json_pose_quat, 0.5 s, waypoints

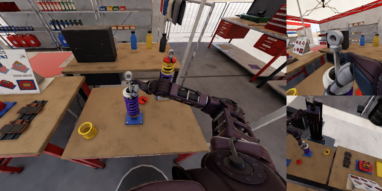R 499 -56 1010, 13 75 -64, 98 -2 18, 81, tips 6 -5 104, 21 112 91, 3 104 103, -14 88 100, -27 96 80. Base. Head -17 48. Camera 127 -26 1374, 64 -20 -74, -30 -96 0
{"arm": {"position": [0.499, -0.056, 1.010], "rotation": [0.230, -0.619, -0.662, -0.354], "gripper": 0.081, "thumb": [0.006, -0.005, 0.104], "index": [0.021, 0.112, 0.091], "middle": [0.003, 0.104, 0.103], "ring": [-0.014, 0.088, 0.100], "little": [-0.027, 0.096, 0.080]}, "base": [0.000, 0.000, 0.000], "head": [-0.300, 0.831]}

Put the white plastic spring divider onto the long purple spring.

{"arm": {"position": [0.499, -0.057, 0.997], "thumb": [0.003, 0.008, 0.106], "middle": [0.003, 0.103, 0.103], "ring": [-0.012, 0.074, 0.102]}}
